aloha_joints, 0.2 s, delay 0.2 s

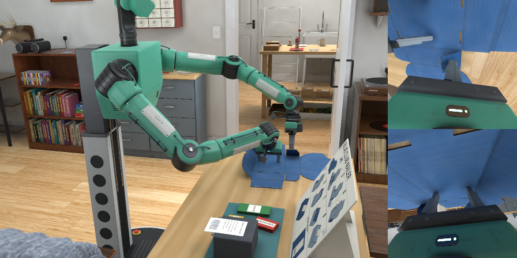R joints 47 14 -53 72 70 -71 -51, 656 21 848, 2 59 -81, -100 3 0, 70. L joints 83 14 -110 50 114 -61 15, 754 92 874, -1 -27 -96, 22 94 -27, 0. Torso joints 700. Base. Camera 685 -1646 1563, -20 92 -32, 98 20 -4
[1.447, 0.252, -1.919, 0.867, 1.993, -1.065, 0.269, 0.00, 0.814, 0.251, -0.917, 1.256, 1.230, -1.233, -0.892, 0.63, 0.700, 0.000, 0.000, 0.000]

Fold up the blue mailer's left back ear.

[1.425, 0.153, -1.949, 0.784, 1.890, -1.111, -0.101, 0.00, 0.806, 0.243, -0.931, 1.238, 1.209, -1.220, -0.897, 0.63, 0.698, 0.000, 0.000, 0.000]
